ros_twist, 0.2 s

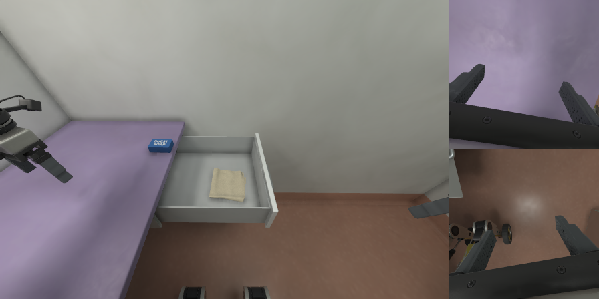R 259 -424 962, 21 2 -98, 11 -99 0, 88. L 355 436 958, 0 0 -100, -25 -97 0, 110. Base. Head 0 43. Camera 123 0 1248, 73 0 -68, 0 -100 0

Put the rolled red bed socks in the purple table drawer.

right_twist: {linear: {x: 0.000, y: 0.000, z: 0.000}, angular: {x: 0.00, y: 0.00, z: 0.00}}
right_gripper: {position: 0.088}
left_twist: {linear: {x: 0.000, y: 0.000, z: 0.000}, angular: {x: 0.00, y: 0.00, z: 0.00}}
left_gripper: {position: 0.110}
cmd_vel: {linear: {x: 0.000, y: 0.000}, angular: {z: 0.19}}
head: {pan: 0.00, tilt: 0.00}
